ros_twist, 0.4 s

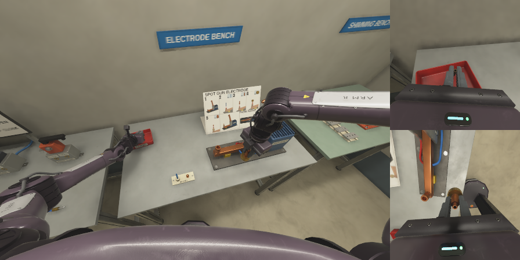R 438 -225 251, 1 -1 -100, -87 -49 0, 19. L 675 390 75, 87 2 -50, 2 -100 0, 6. Base. Head 2 50. Camera 134 3 765, 64 2 -77, 3 -100 0

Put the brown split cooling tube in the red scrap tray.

right_twist: {linear: {x: 0.000, y: 0.000, z: 0.000}, angular: {x: 0.00, y: 0.00, z: 0.00}}
right_gripper: {position: 0.001}
left_twist: {linear: {x: 0.001, y: 0.000, z: -0.006}, angular: {x: 0.00, y: 0.00, z: 0.00}}
left_gripper: {position: 0.032}
cmd_vel: {linear: {x: 0.000, y: 0.000}, angular: {z: 0.000}}
head: {pan: 0.00, tilt: 0.00}
